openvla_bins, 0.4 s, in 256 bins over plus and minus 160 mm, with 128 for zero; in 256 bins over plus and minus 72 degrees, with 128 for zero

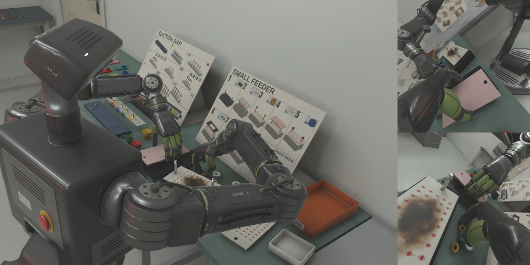R 15 133 1263, -6 86 50, -75 -37 54, 12, tips 14 32 124, 24 57 125, 6 59 125, -10 43 56, -22 41 51. L -122 63 1316, -8 88 46, -56 -43 71, 80, tips 15 0 125, 21 -95 126, 4 -95 126, -12 -95 122, -27 -91 108. Base. Camera 1563, 5 -86 -50

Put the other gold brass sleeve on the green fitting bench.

128 128 128 128 128 128 84 128 120 128 128 138 128 128 137 128 128 127 131 128 127 130 128 128 128 128 128 128 171 128 128 128 128 128 128 128 128 128 128 128 128 128 128 128 128 128 128
